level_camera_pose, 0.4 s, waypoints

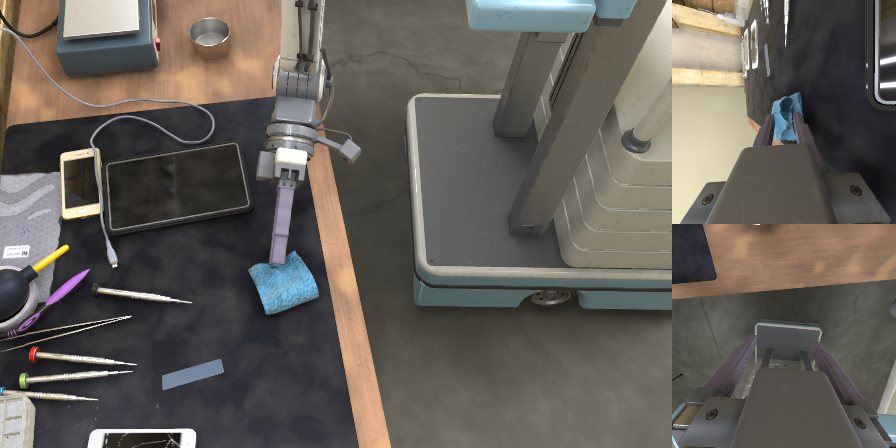R 32 625 961, 0 100 0, 1 0 100, 80. L -60 787 456, -10 46 -88, -14 87 47, 27. Camera 1569, 2 84 54, 100 -2 0
R508656490500600500501500600080 L485697364490546412486587547027

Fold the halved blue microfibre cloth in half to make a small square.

L484694368489547412486587548028
